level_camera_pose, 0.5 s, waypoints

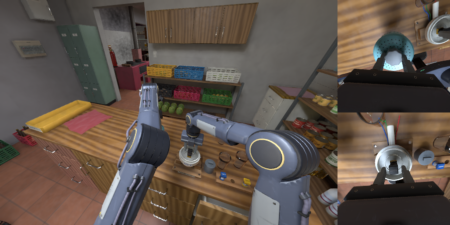R 124 530 430, 0 100 0, 95 0 -31, 43. L -88 425 508, 1 100 -1, 76 -1 -65, 46. Base. Camera 665, 0 54 84, 100 0 0
R531633357500600500595500469043 L478606377501600499576499435046 B500500500

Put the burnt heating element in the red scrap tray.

R531635357500600500595500469003 L478606377501600499576499435036
